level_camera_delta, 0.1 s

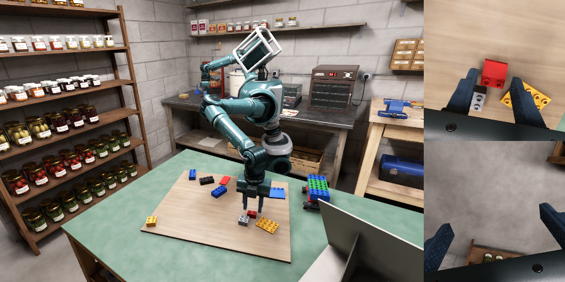R -55 379 1633, 0 100 0, -13 0 -99, 110. L 120 550 621, -1 100 2, 94 1 -34, 41. Base. Camera 597, -2 41 91, 100 5 0

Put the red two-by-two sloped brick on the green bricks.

R500500500 L500516500500499500500 B500500500
